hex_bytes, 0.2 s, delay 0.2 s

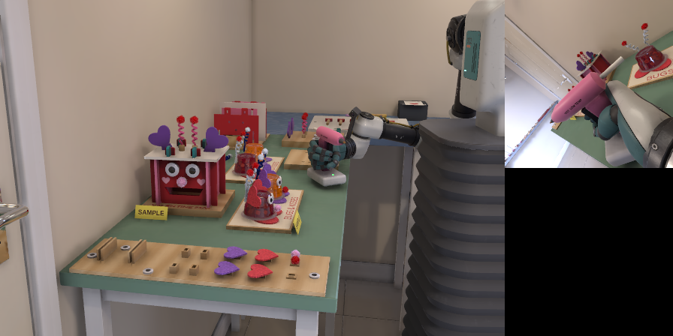R 187 344 1360, -6 6 -100, -99 -9 5, 0, tips -12 31 115, 19 33 103, 5 35 103, -9 27 76, -20 31 84. Base. Camera 434, 0 27 96, 100 0 0

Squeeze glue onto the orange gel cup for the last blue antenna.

800800800800800800FFF800800800800800800800800800800800800800800800800800800
